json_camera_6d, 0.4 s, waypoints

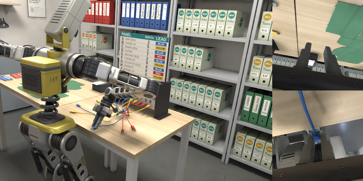R -233 201 1335, -42 89 -18, 77 24 -59, 15. L -575 -99 1736, 27 73 63, -76 -24 60, 29. Base. Camera 647, 7 -95 -30
{"right": {"position": [-0.233, 0.201, 1.335], "rotation": [0.477, 0.388, 0.788, 0.772, 0.244, -0.587], "gripper": 0.015}, "left": {"position": [-0.575, -0.099, 1.736], "rotation": [-0.593, 0.637, -0.492, -0.760, -0.242, 0.603], "gripper": 0.029}, "base": [0.000, 0.000, 0.000]}

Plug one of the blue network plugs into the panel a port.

{"right": {"position": [-0.218, 0.122, 1.346], "rotation": [0.555, 0.419, 0.718, 0.683, 0.263, -0.681], "gripper": 0.000}, "left": {"position": [-0.575, -0.099, 1.736], "rotation": [-0.593, 0.637, -0.492, -0.760, -0.242, 0.603], "gripper": 0.029}, "base": [0.000, 0.000, 0.000]}
